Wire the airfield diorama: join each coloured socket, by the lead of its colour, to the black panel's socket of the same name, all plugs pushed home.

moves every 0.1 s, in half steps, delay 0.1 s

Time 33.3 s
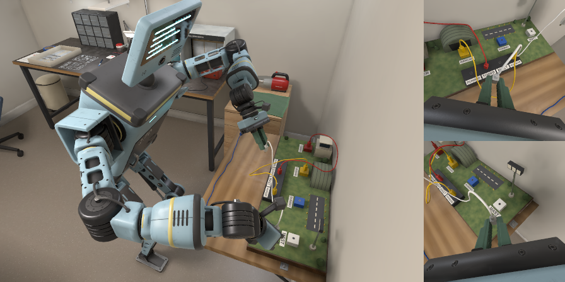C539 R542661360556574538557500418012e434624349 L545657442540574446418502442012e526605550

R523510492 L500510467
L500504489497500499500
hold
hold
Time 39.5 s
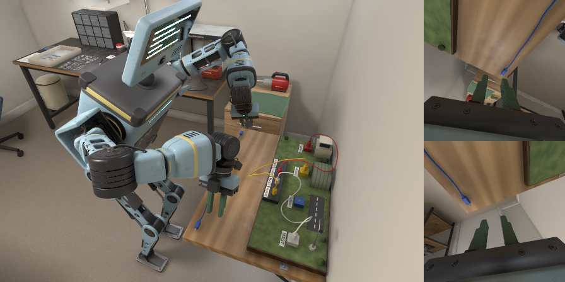C539 R496666379485588455589492454027e443600360 L535666497521587544403514519027e522594547

R442552528470488527500 L487550574540520506500
R461556520480492518500 L491554552528514505500
R479550512489496509500 L495550528516506502500
R489532505 L499532512507502501500
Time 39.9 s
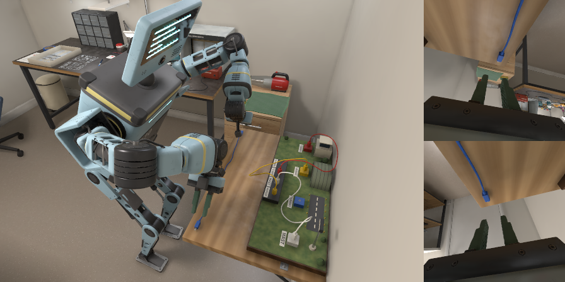C539 R484676385476573436593499464027e453602366 L533676513526572564406502535027e524598545

L499512503
hold
R500500500
hold
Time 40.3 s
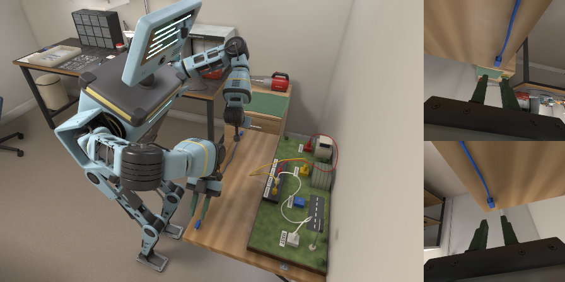C539 R483680386475571435593500464027e455605367 L532680514526570566407500536027e525601544

hold
hold
L499498498
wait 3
R500522500 L500522500
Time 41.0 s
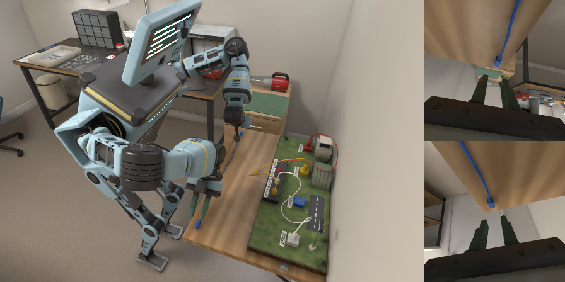C539 R483680386475572435593500464027e455605367 L532680514526571566407500536027e525600543

R500542500 L500542500
R502546499499500503500 L500544500
R503534501 L502534499
R501522502 L500524500
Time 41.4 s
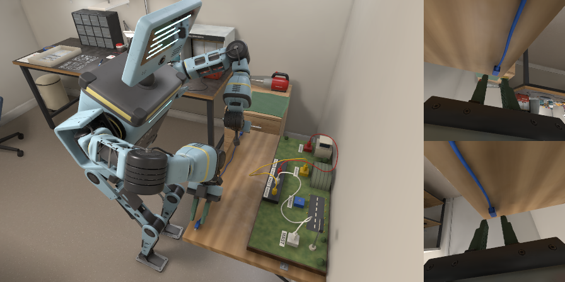C539 R483687385474571435593500464027e457609368 L532686514526571566407500536027e527605542

R498512501 L498514501
L500504500499500498500
R500502500
hold
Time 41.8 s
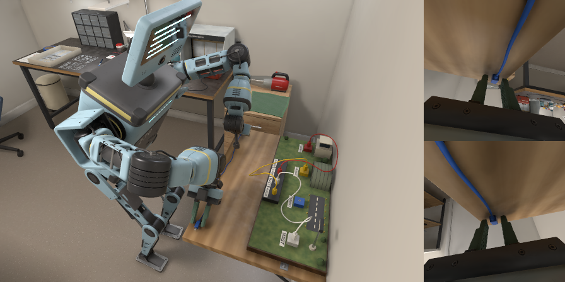C539 R483690386474571435593501464027e459611368 L532690514526571566407501536027e527607541

R500500500500500500473 L500500500500500500473
hold
hold
hold
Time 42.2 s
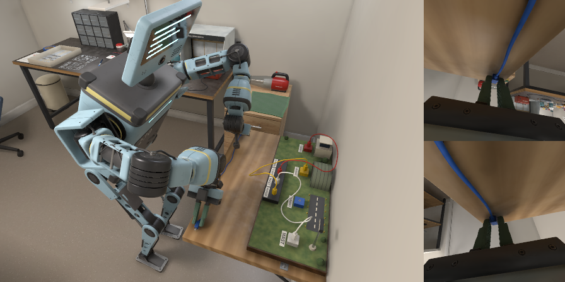C539 R483690386474571435593501464013e459611368 L532690514526571566407501536012e527607541

hold
hold
R509466500506502495500e484472494 L504464494492498501500
R521432504514506487500 L507430486483494501500
R536422506526510480500 L512420477468490501500e479450560
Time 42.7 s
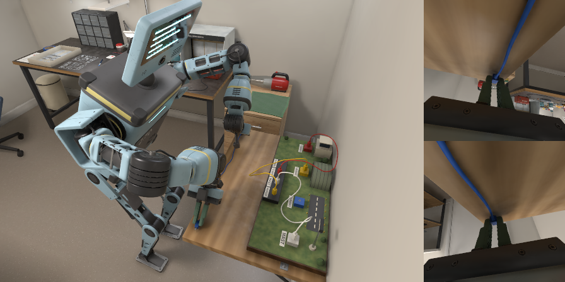C539 R484688386475572436593500463012e457609368 L533687513526572565407501536012e527605542

R545436506534514474500 L517432470458488504500e477460572
R554446504539514469500 L523442463451486504500
R562454505538514467500 L526450460449484503500
R570460508539516469500 L526454455449484503500
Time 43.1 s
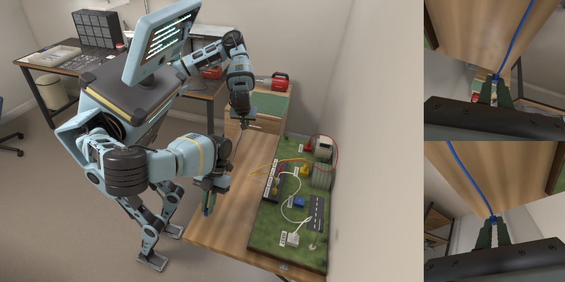C539 R493673387485589457589493454012e447602361 L536672507519588543404508526012e522597556

R575462510539516469500 L529458452449486503500
R580468508540516467500 L532462448451486503500
R583472509540514467500e491514489 L533466446451484503500
R586476510538514467500e494514492 L534472443449484503500
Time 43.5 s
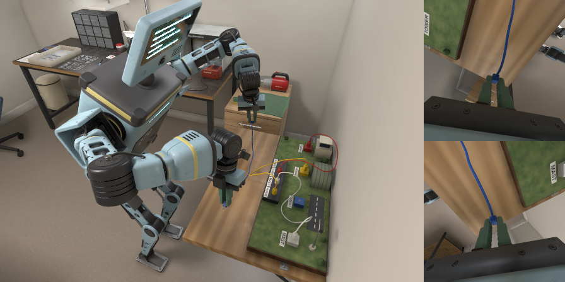C539 R509665389504599485580488441012e441604357 L542663497513599509401512511012e520599568

R588478511538516467500 L535476442449486503500
R590486510538516467500 L536480444450486501500
R590490510540514467500 L535484442450484501500e499526522
R588496511540514467500 L534490443449484503500e500528520
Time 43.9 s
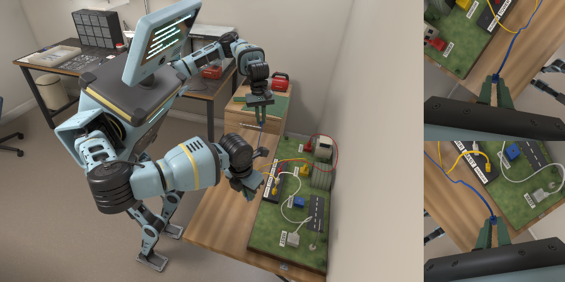C539 R528660391527596512570489429012e442609355 L549657485512596474401511495012e520604573

R588502511539516469500 L534496443449486503500
R588508511537514470500 L534502443452486502500
R586514511533512472500 L534510445457488502500
R576518512523510479500 L531514451470492501500
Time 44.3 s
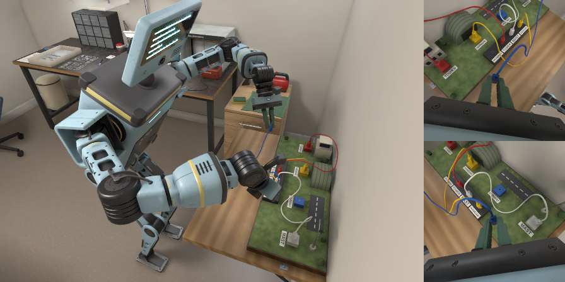C539 R547659393549580534560497420012e445619355 L556656472515580442402504481012e521611576

R560520510513506490500 L522518461483496501500
R534512507505502496500 L512510477
hold
R499500503
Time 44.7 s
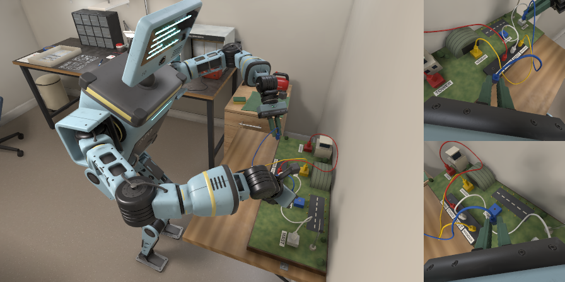C539 R560663395559570540556501417012e451626359 L562658464516571431403500477012e523616574

hold
R500502500 L500502500500498500500
hold
R503500503 L500504496500500500500
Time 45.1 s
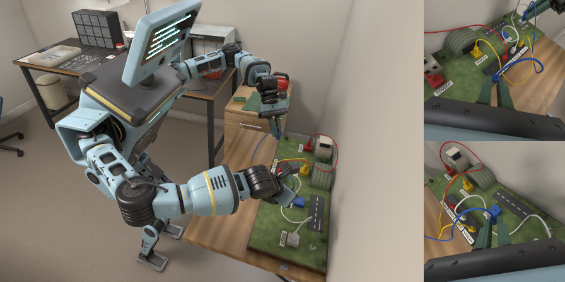C539 R560662395559570540556500417012e451626359 L561658464516571431403500477012e523616573

R515500509 L503516483
R529504515 L509530467
R540514521 L515542456
R541526523 L514546452
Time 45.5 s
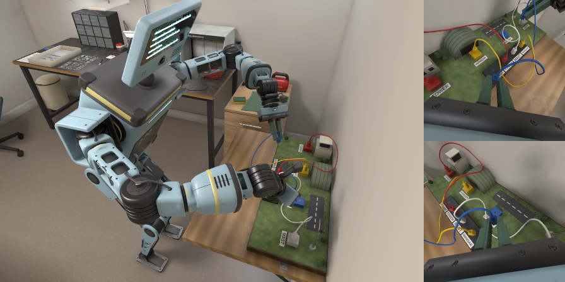C539 R563663397559570540556501417012e455626362 L562662460516571431403500477012e525617570

R534540522 L511546456e514510454
R524546520 L508542464
R516544515 L506536473
R511536510 L503530483
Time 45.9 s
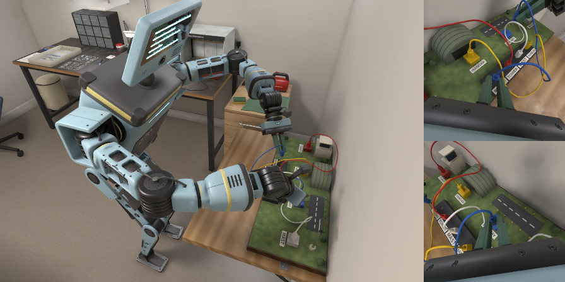C539 R571670402559570540556501417012e462630368 L565671451516571431403500477012e528620560

R509526509 L501524488
R507518506 L500520491
R503518503 L500518496
R503524501 L501522497
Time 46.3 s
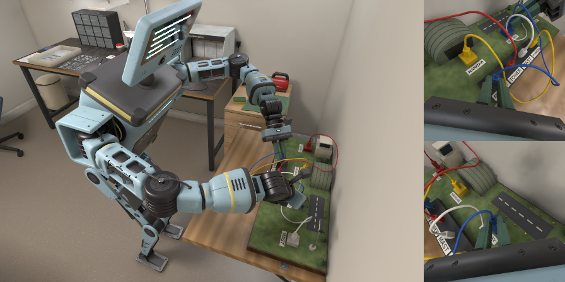C539 R572676404559570540556501417012e464633371 L565677448516571431403500477012e529623557

R503536501 L501534497
R503542501 L501540497
R503540503
R503534503 L501532497
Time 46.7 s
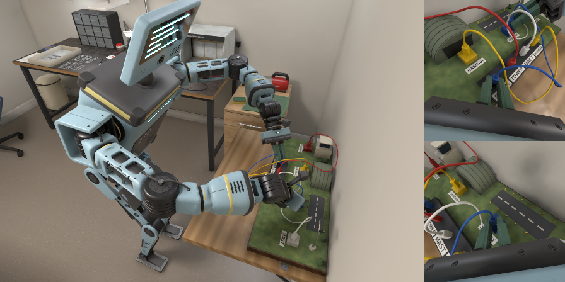C539 R572678404561569540555500417012e463636371 L565679448517569430403501476012e529625557

hold
hold
R503516501 L501514497
R500500500 L500500500
R500496500 L498496501
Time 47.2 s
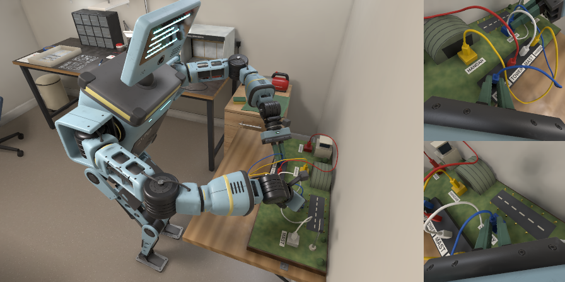C539 R572678404560569540556500417012e463635371 L565679448517570430403500477012e529625557

hold
hold
hold
R497496499500500500514 L498496501500500500514
